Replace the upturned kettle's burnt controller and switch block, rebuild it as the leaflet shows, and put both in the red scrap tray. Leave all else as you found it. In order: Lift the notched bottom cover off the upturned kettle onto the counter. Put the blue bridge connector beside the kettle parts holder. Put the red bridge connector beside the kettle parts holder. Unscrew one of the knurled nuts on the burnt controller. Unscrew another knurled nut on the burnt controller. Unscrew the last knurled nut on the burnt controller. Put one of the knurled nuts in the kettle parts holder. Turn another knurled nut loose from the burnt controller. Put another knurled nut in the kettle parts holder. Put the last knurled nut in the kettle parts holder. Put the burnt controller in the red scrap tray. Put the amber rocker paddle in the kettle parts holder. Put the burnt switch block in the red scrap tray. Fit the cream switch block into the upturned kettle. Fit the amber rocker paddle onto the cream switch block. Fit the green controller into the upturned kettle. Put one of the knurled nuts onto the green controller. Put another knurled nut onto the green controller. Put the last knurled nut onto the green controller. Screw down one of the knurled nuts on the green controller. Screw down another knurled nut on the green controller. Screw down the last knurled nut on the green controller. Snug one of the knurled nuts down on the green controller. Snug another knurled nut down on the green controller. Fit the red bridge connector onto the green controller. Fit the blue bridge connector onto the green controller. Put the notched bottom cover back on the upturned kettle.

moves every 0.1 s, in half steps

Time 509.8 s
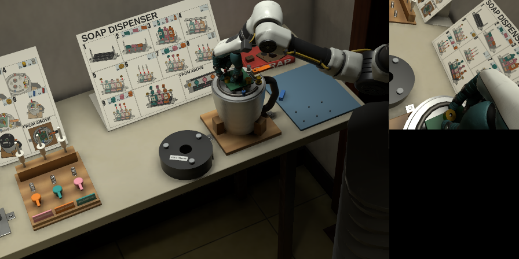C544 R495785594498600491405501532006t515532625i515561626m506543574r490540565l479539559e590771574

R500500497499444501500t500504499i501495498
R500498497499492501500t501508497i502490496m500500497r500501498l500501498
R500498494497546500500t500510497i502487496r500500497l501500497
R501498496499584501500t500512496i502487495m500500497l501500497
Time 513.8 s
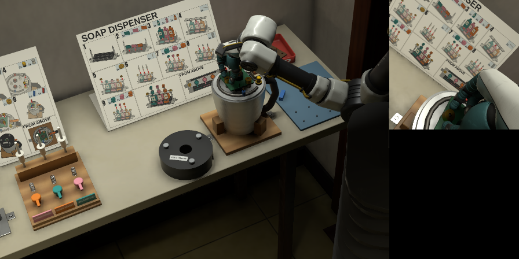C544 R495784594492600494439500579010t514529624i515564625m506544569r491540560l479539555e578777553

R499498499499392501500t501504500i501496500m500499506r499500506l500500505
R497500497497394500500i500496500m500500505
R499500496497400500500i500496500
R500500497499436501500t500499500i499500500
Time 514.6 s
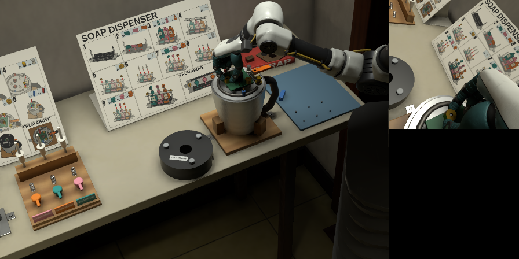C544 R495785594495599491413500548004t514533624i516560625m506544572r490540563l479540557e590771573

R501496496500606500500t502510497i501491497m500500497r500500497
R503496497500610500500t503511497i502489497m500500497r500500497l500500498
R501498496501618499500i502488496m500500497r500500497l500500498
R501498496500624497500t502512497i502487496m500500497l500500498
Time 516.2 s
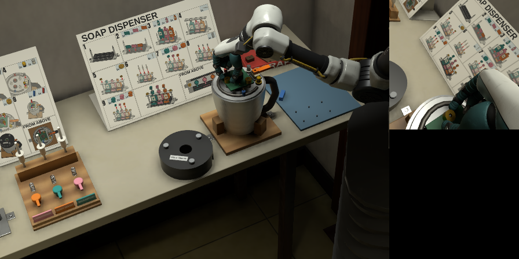C544 R495785594496600491411500545007t515531624i516562625m507543573r490540565l479539559e587773568

R500502497499410501500t500501500i500499500
Rt501506498i501495498m500500499r500500499l500500499
R500498497497504500500t501511496i502489496m500500497r500500497l500500497
R500498497497556500500t501512496i502487496l501500497
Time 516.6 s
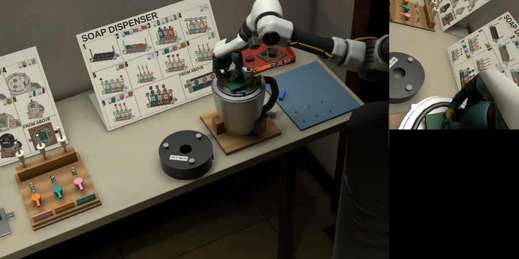C544 R495785594498599490403500524004t515533624i516560625m507543572r490540564l479539558e593767580

R501496496500590500500t501512496m500500497r500500497
R501496496500604500500m500500497r500500497l501501498
R501496496500608500500m500500497l500500498
R503498497501612499500m500500497r500500497l500500498
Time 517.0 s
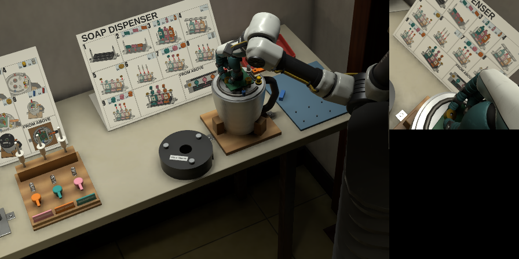C544 R495785594491599493442500582003t514534623i516560625m507543568r490540561l479540555e582777558

R501498496501620499500i501488496m500500497r500500497l500500498
R501496496500626497500
R500496494500630497500t503511497m500500497r500501497l500501498
R501496496501602499500t501506498i501494498m500500499r500500499l500500499
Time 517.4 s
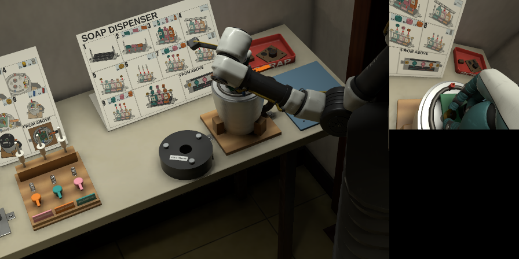C544 R495785593489599502524501597003t514534623i516560625m507543565r490541558l479540553e563773542

R501494496t499500500i501500500m500500501r500500501l500500501
R503494497501510499500t500498500i500502500
Rt501497500i500503500
Rt501498500
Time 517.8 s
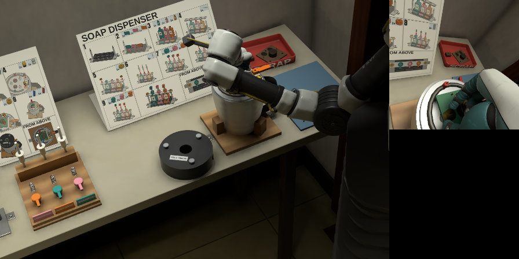C544 R495785593490599504534500594007t514531624i516563625m507543567r490540559l478540554e559771541

R500496497i500501500
Rt500499500i499501500m500500502r500500502l500500502
R500496497500492500500t500498500m499500505
R501494499500452500500i499501500
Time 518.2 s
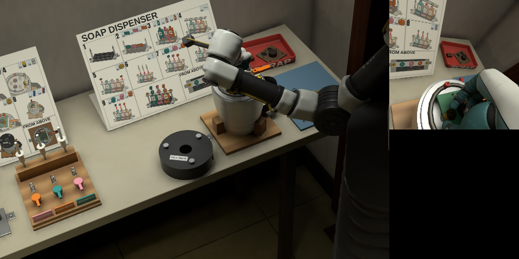C544 R495785593490599503529500596009t514529624i515564625m506543570r490540561l478540556e559771541

R503494500500406500500t501499501i500501500m499500505r500500502l500500502
R504494501500380500500t501499501m500500502
R504494501501376501500m500500502r500500502
R500494500500380503500m500501502r500500502l500500502
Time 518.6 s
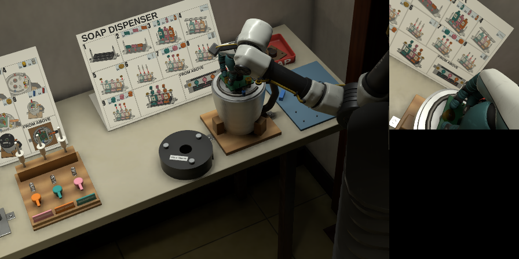C544 R495785594491600495451500587011t515528625i515566625m506543573r490540563l478540557e574777549

R499494499499388501500t500502500r500500503l501499502
R497496497499392501500t500506500i500496500l501499502
R497500497499394501500
R499502496499408501500i500496500
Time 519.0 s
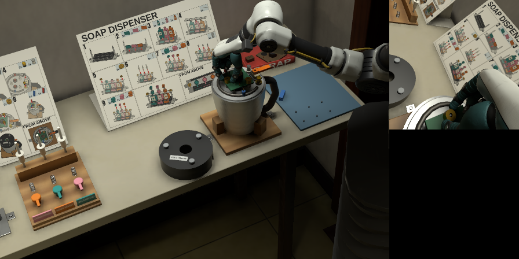C544 R495785594497600491405500530006t515532625i515562625m506544574r490540566l479539559e590771574

R500500497499448501500t500502499i500499500
R500498497499498501500t500507498i500495499m500500499r500500499l500500499
R500498497499552501500t501511496i502490496m500500497r500500497l500500497
R500498497500586500500t501514495i502487495l501500497
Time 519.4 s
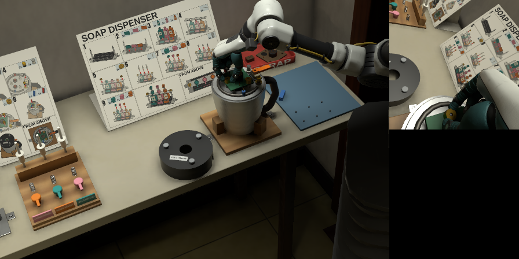C544 R495785594496599490407500538004t515534624i516561625m506544573r491540564l479539558e592769577

R501498496500604500500m500500497r500500497
R501496496500606500500t502514496m500500497r500500497l501501497
R500496497501612499500m500500497
R500496497500620497500i502488496m500500497r499500497
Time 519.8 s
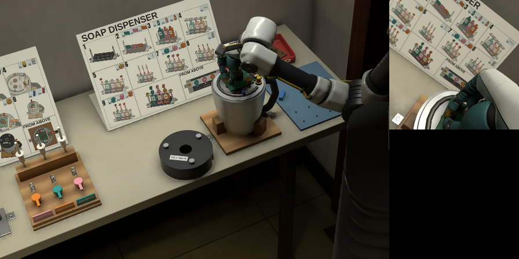C544 R495785594490599495458501591003t514534624i516561624m506544569r491540560l479540555e578777553

R501496496500626497500m500500497r499500497l500500498
R501496496501628499500
R501496496503604497500t502508498i501493498m500500499r500500499l500500499
R500494497501554499500t500501500i500499500m500500501r500500501l500500501
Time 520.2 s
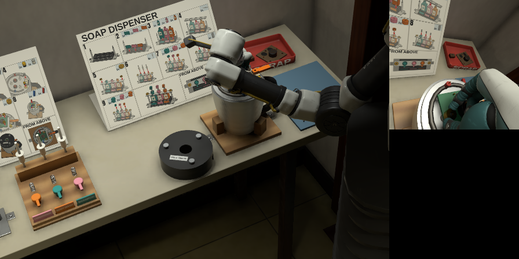C544 R495785593490599503533500594004t514534624i516561625m506544567r490540558l479540553e560772541

R501492499501492499500t500498500i500502500m500500502
R503492500500430500500t500497500i500502500l501500501
R503492500500390500500r500500501
R503494500501376501500
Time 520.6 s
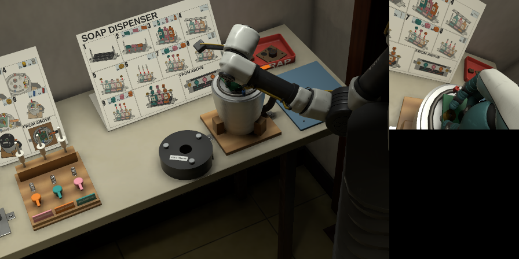C544 R495785594490599499494501600008t514531624i516563625m506544569r490540560l479540554e567775543

R500494500501376501500
R499494499501382501500t500498500i499499500r500500501l500500501
R499496499499388501500t501504500i500498501m500499505r500500506l500499506
R499500496499392501500t501504500i500497501l500499505
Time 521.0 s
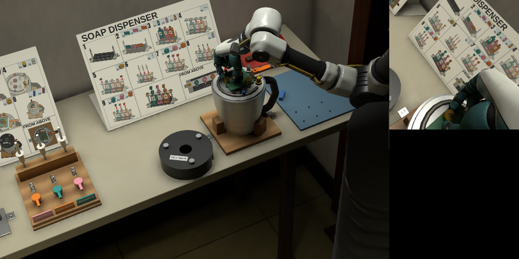C544 R495785594495600492417500556007t514531624i516562626m506543571r490540563l479539557e585775564

R499502496499394501500t501501500i499500500
R499500496499422501500t501505498i501496498m500500501r500501501
R500498497499468501500t501509497i502491496m500500497r500500498l500501498
R499496496499520501500t501513496i502487496r500500497l501500497
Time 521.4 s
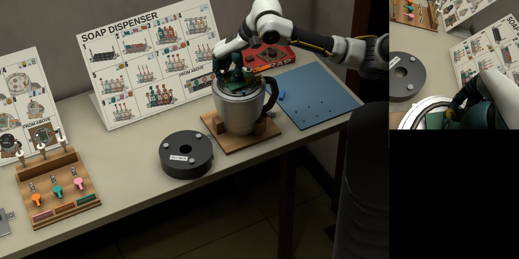C544 R495785594499599490401500516004t516533624i516561625m506543573r490540565l479539559e593766581

R500496494499568501500m500500497l501500497
R501496496500596500500t501513496m500500497r500500497l501501497
R501496496500606500500m500500497r500500497l501500498
R501496496500608500500m500500497l500500498
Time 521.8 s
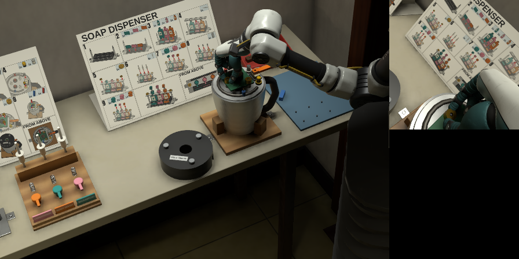C544 R495785594492599492432500573003t514534624i516560625m507544568r491540561l479540555e585776562

R501498496501614499500t503512496m500500497r500500497l500500498
R501498496500622497500
R500498494500628497500m500500497r500501497l500501498
R500496494501626499500t503510497i502490497
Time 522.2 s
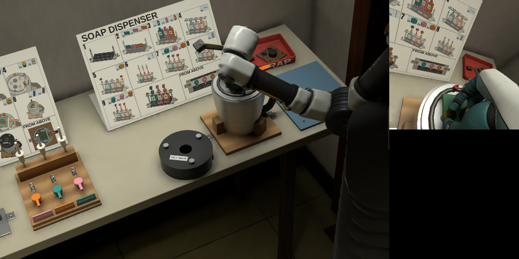C544 R495785593489599500510501600003t514534624i516560625m507544565r491540558l479540553e567775543

R500496494503584497500t501504499i501496499m500500499r499500500
R500494497501530499500t500499500i500501500m500500502r500499502l500499501
R501492499500464500500t500497500i499503500m500500502
R503492500500412500500
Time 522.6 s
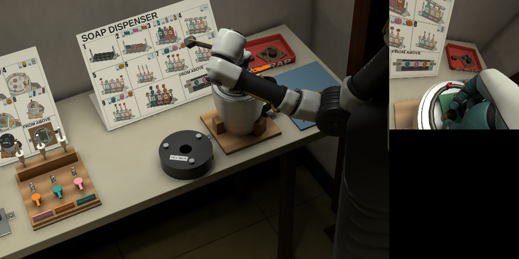C544 R495785593489599501516501599007t514532624i516563625m507544566r491539559l479539553e561772541

R504492501500382500500
R501494501500376500500t500499500
R500494500501378501500
R499496499501386501500
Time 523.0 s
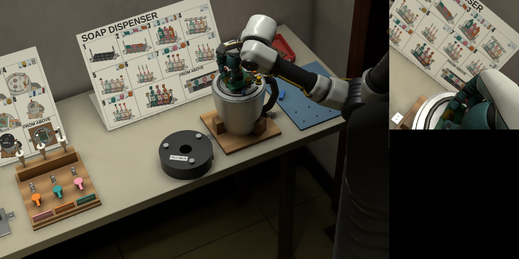C544 R495784594492599494446500584008t514531624i515564625m507544567r491539559l479539553e578777554

R499498499500392500500t501503501i500496500m499500508r499501507l500500506
R497500497499394501500
R499502496499402501500t501500500i500499500
R500500497497440500500t501504498i501496498m500500501r500501501
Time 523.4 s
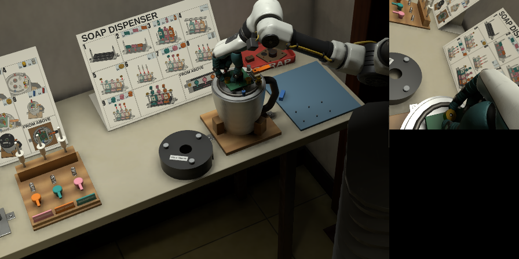C544 R495785594498600491402500519006t515532624i515562626m506544574r490540566l478539559e592768578

R500498497497488500500t501509497i502491497m500500497r500500497l501500498
R500498497499542501500t501510497i502490497
R501498496500582500500i501491497m500500497r500500497l501501497
R501496496500602500500t501511497i501490497m500500497r500500497l501500497
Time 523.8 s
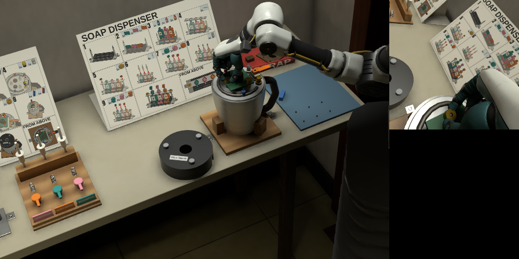C544 R495785594495599491414500551004t514533623i516560625m506544571r490540563l479540557e590772573

R501496496500606500500t502512496i501489496m500500497l501500498
R503498497500610500500m500500497r500500497l500500498
R503498497501616499500t504512497i502488496m500500497r500501497l500500498
R501498496500624497500m500500497l500500498
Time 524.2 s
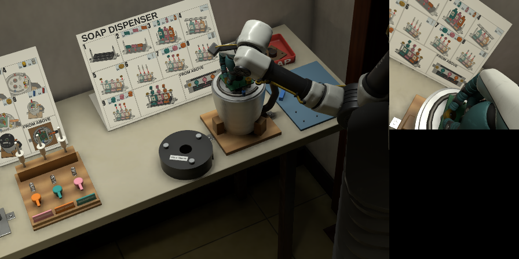C544 R495785594489599496474501596003t515534624i516560625m506544567r490541559l479540554e575777549

R500496494500630497500m500500497r500501497l500501498
R500496494501614499500t502508498i501492498m500500499r500500499l500500499
R499496496503566497500t500502499i500498499m500500501r500500501l500500501
R500494497501506499500t500498500i500501500m500500502
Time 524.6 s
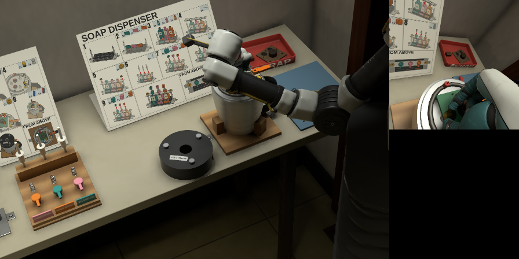C544 R495785593490599503534500594004t514533624i516561625m506544566r490541559l478540553e559771541

R501492499500442500500t501497500i500502500r500500501
R504492501500396500500t501498500
R504492501500378500500
R501494501501376501500
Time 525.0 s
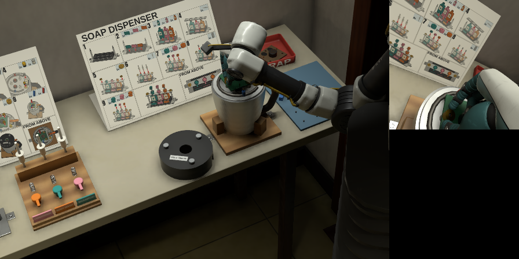C544 R495784594491599496466501594008t515531624i516563625m506544567r490541559l478540554e571776546

R499496499501382501500
R499496499501390501500t500502500i499498500m500500507r500499507l500499506
R497498497499394501500t500503500i499497500
R497502497497394500500t500499500i499500500m500500506
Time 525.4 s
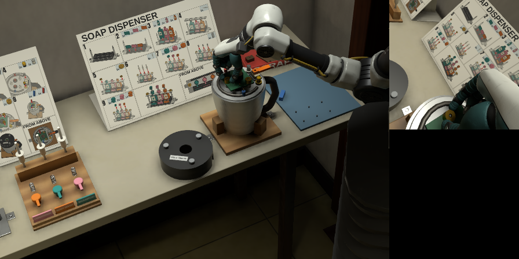C544 R495785594496600491410500543006t515531624i515562625m506544573r490540565l478539559e588773569

R500502497497416500500t500505499i500496499m500500501r500501501l501500500
Rt501510497i502491497m500500497r500500497l501500497
R500498497499510501500t501513496i502488496
R500498497500560500500m500500497r500500497
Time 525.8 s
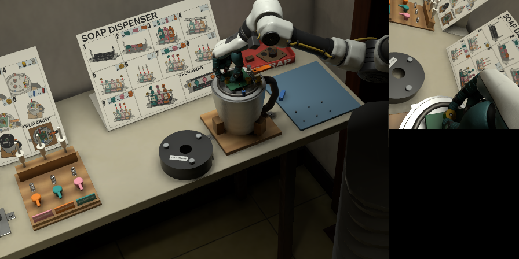C544 R495785594497599490403500526004t515533623i516560625m506544571r490540563l479539557e593767580

R501498496500592500500t500512497i501488496m500500497r500500497l501501497
R501498496500604500500t501512497m500500497r500500497
R501498499500608500500i502488496m500500497r500500497
R501498499501612499500t504511496m500500497r500500497l500500498
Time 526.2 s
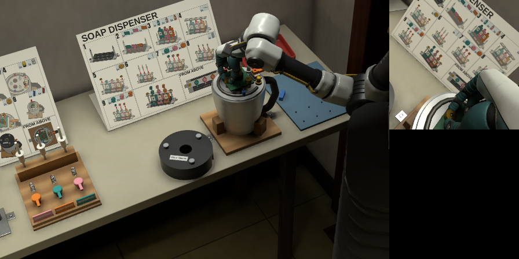C544 R495785594490599493444500583003t512534624i516560625m506544568r491540560l479540554e582777557

R503498497500622497500
R501498496500628497500t506512496m500500497r500501498l500500498
R501498496501628499500
R506496494503598497500i501489496m500500497r499501499l500501499
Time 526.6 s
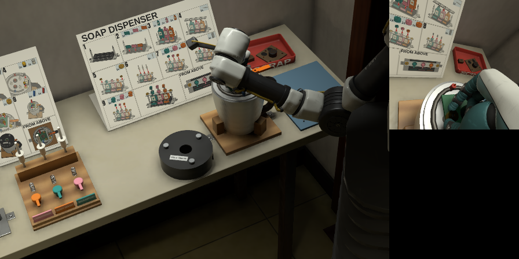C544 R494785594489599502525501597003t513534623i517560625m507544565r491541558l479540552e562773542

R508496494503550497500
Rt506510497i500491497m500501498r499501499l500501499
Rt506511497i501490497l500501499
Rt506512497i501489497r500501499
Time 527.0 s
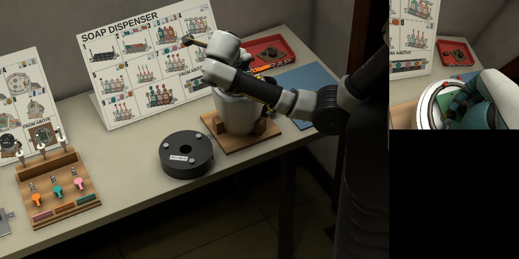C544 R495785594490599504537500593005t515533623i516560625m507545562r490542557l478541551e558771541

Rt504509498i501492498
R500496497t500503499i500498499
R500494497499492499500t499499500i499501500r500499501l500499501
R501490499497458497500t500497500i500502500
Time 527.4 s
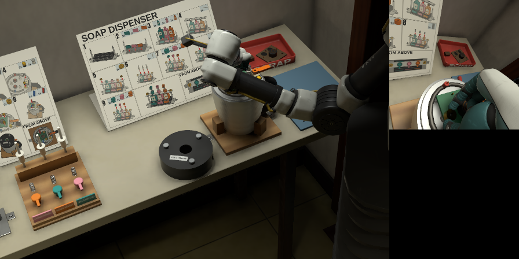C544 R495785593491600503533500594006t514532624i516562625m507545562r490541557l478541551e558771541

R501486499499424496500
R503488500500406494500
R501492499501402493500
R499496499503402491500i500501500m500500502r500500501l501500501
